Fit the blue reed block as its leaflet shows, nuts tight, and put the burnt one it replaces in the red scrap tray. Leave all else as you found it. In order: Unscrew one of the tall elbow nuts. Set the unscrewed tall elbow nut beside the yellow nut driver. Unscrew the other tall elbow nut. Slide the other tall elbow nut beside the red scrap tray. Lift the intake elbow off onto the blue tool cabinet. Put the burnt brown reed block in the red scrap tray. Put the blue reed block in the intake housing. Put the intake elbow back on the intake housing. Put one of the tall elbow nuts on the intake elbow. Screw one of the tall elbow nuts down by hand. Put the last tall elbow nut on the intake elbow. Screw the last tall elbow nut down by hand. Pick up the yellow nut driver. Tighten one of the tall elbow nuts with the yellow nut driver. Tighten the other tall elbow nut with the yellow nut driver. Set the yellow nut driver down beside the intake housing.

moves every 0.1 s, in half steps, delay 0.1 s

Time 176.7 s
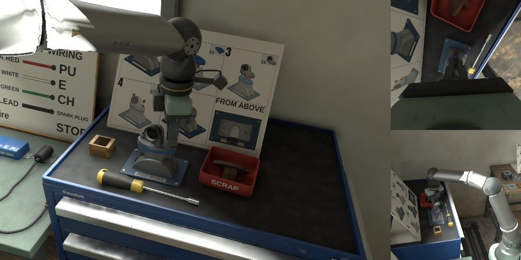C534 R498609393500600500508500400010e427540340

R500500500500600500510
R500500500500562500507e498498500
hold
hold
R498500500500492500500
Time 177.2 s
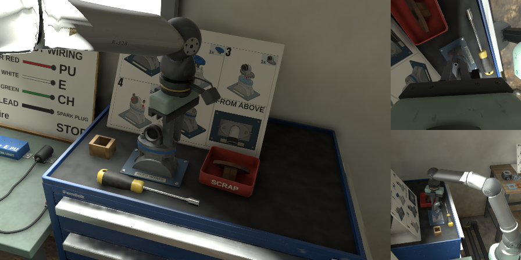C534 R498609393500600500442500419017e425540341

R500494500500454500500
R502488500500412500500
R504486500500394500500
R506490500500392500500
R504494500500392500500
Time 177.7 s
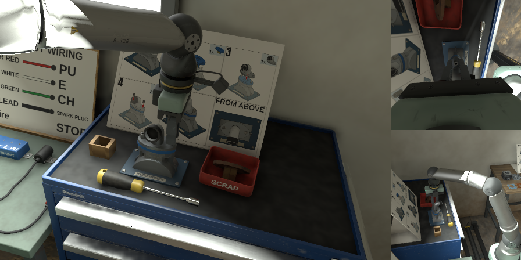C534 R499607393500600500504500400017e427540339

R500498500500392500500
R498500500500390500500
R500500500500390500500
R500500498500392500500
R500500500500392500500
